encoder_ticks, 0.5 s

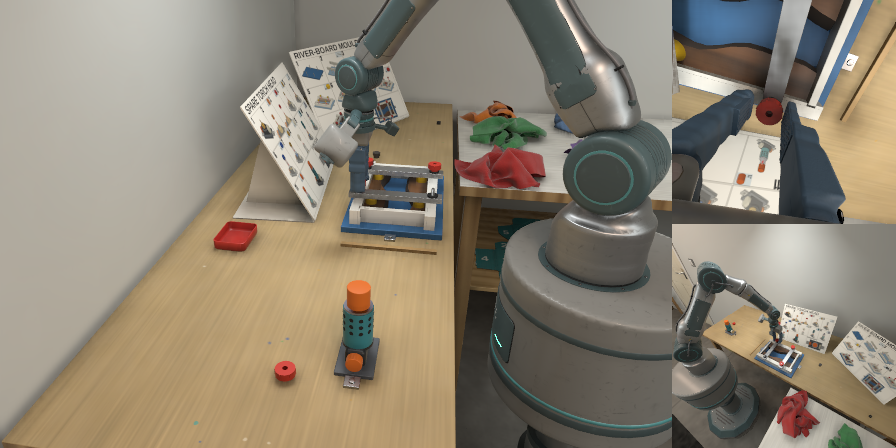R joints 35 31 109 -1 39 -30, 454 -294 83, 0 -1 -100, 6 100 -1, 38. Torso joints 165. Base. Camera 355 831 598, 12 -87 -48, -99 -13 0
2441,2403,3294,2040,2492,1702,38,165,0,0,2048

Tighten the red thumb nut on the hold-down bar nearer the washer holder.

2465,2397,3305,2042,2491,905,38,165,0,0,2048
